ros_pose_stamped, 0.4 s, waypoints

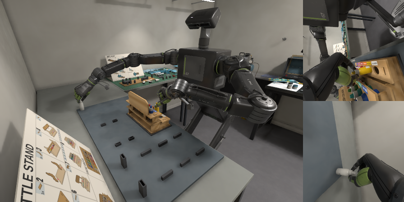R 725 -406 882, 29 -50 -82, 86 50 0, 5, tips 15 33 124, 16 62 125, 7 44 70, -10 40 63, -21 40 57. L 404 23 928, 40 -59 -70, 82 58 -2, 6, tips 16 -32 124, 16 -60 126, 6 -45 63, -10 -43 56, -22 -42 51. Base. Camera 850 588 1283, -53 -74 -42, -81 59 -1
right_pose: {position: {x: 0.7253, y: -0.4057, z: 0.8817}, orientation: {x: 0.475, y: 0.826, z: -0.152, w: 0.263}}
right_gripper: {position: 0.0046}
right_thumb: {thumb_x: 0.0148, thumb_y: 0.0331, thumb_z: 0.1242}
right_index: {index_x: 0.0160, index_y: 0.0616, index_z: 0.1253}
right_middle: {middle_x: 0.0067, middle_y: 0.0436, middle_z: 0.0704}
right_ring: {ring_x: -0.0100, ring_y: 0.0404, ring_z: 0.0626}
right_little: {little_x: -0.0210, little_y: 0.0397, little_z: 0.0566}
left_pose: {position: {x: 0.4043, y: 0.0227, z: 0.9278}, orientation: {x: 0.420, y: 0.819, z: -0.187, w: 0.342}}
left_gripper: {position: 0.0057}
left_thumb: {thumb_x: 0.0160, thumb_y: -0.0317, thumb_z: 0.1242}
left_index: {index_x: 0.0161, index_y: -0.0600, index_z: 0.1262}
left_middle: {middle_x: 0.0063, middle_y: -0.0448, middle_z: 0.0630}
left_ring: {ring_x: -0.0098, ring_y: -0.0426, ring_z: 0.0561}
left_little: {little_x: -0.0219, little_y: -0.0417, little_z: 0.0506}
base: {forward: 0.0000, left: 0.0000, turn_left: 0.000}

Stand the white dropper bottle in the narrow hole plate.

right_pose: {position: {x: 0.7165, y: -0.3937, z: 0.9209}, orientation: {x: 0.475, y: 0.826, z: -0.152, w: 0.263}}
right_gripper: {position: 0.0000}
right_thumb: {thumb_x: 0.0163, thumb_y: 0.0441, thumb_z: 0.1210}
right_index: {index_x: 0.0176, index_y: 0.0508, index_z: 0.1221}
right_middle: {middle_x: 0.0067, middle_y: 0.0437, middle_z: 0.0662}
right_ring: {ring_x: -0.0100, ring_y: 0.0404, ring_z: 0.0586}
right_little: {little_x: -0.0210, little_y: 0.0397, little_z: 0.0546}
left_pose: {position: {x: 0.4053, y: 0.0226, z: 0.9049}, orientation: {x: 0.420, y: 0.819, z: -0.187, w: 0.342}}
left_gripper: {position: 0.0000}
left_thumb: {thumb_x: 0.0174, thumb_y: -0.0442, thumb_z: 0.1203}
left_index: {index_x: 0.0178, index_y: -0.0476, index_z: 0.1222}
left_middle: {middle_x: 0.0063, middle_y: -0.0449, middle_z: 0.0630}
left_ring: {ring_x: -0.0100, ring_y: -0.0421, ring_z: 0.0565}
left_little: {little_x: -0.0213, little_y: -0.0413, little_z: 0.0508}
